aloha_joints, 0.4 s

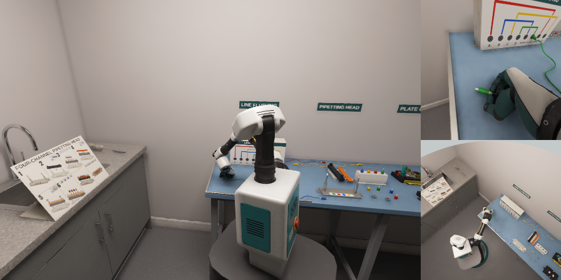R joints -50 136 85 -109 45 -15, 478 -554 -4, 44 -12 -89, -28 -96 -1, 2, tips 18 33 106, 19 55 107, 6 43 74, -10 41 66, -21 39 60. Torso joints 275. Base. Camera -157 597 746, 51 -79 -34, -84 -54 0
[-0.865, 2.374, 1.490, -1.900, 0.783, -0.266, 0.02, 0.018, 0.033, 0.106, 0.019, 0.055, 0.107, 0.006, 0.043, 0.074, -0.010, 0.041, 0.066, -0.021, 0.039, 0.060, 0.275, 0.000, 0.000, 0.000]

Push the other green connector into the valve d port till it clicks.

[-0.870, 2.376, 1.491, -1.901, 0.782, -0.261, 0.00, 0.018, 0.039, 0.104, 0.020, 0.051, 0.106, 0.006, 0.043, 0.070, -0.010, 0.041, 0.061, -0.021, 0.039, 0.057, 0.275, 0.000, 0.000, 0.000]
